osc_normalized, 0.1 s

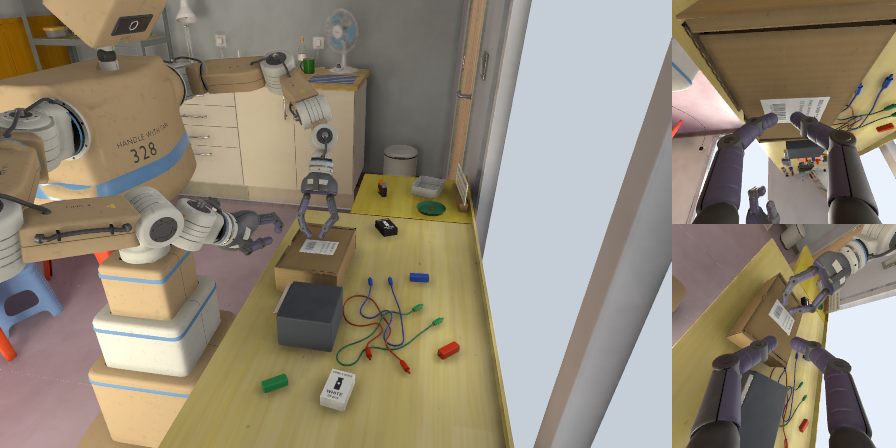R 411 -149 174, 31 80 -51, 63 23 74, 14, tips 0 -16 146, 0 15 147. L 470 12 95, -1 -50 -87, 100 -8 4, 14, tips 0 15 146, 0 -15 147. Base. Camera 671 -916 633, -14 87 -48, 99 16 0

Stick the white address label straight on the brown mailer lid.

[0.000, 0.000, 0.000, 0.000, 0.000, 0.000, 0.78, 0.000, 0.000, 0.000, 0.000, 0.000, 0.000, 0.001, -0.001, -0.045, 0.000, 0.000, 0.000, 0.78, 0.000, 0.000, 0.000, 0.000, 0.000, 0.000, 0.000, 0.000, 0.000]
